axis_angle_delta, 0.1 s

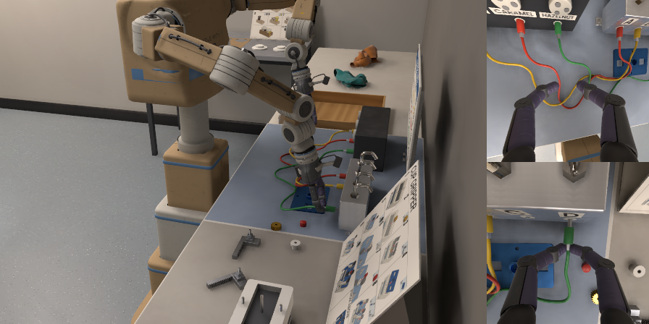R 490 -273 905, 31 1 -95, 1 -100 -1, 3, tips 0 -10 143, 0 9 144. L 392 100 995, 31 -20 -93, 0 -98 22, 28, tips 0 22 146, 0 -22 147. Base. Camera 647 -1442 1647, -28 84 -46, 95 30 -2

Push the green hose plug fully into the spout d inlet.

right position: 0.1 -0.1 0.0; gripper: 0.0; thumb: 0.0 2.9 -1.9; index: 0.0 -4.2 -3.2
left position: 0.0 0.0 0.0; gripper: 2.8; thumb: 0.0 0.0 0.0; index: 0.0 -0.1 0.0
base: 0.0 0.0 0.0
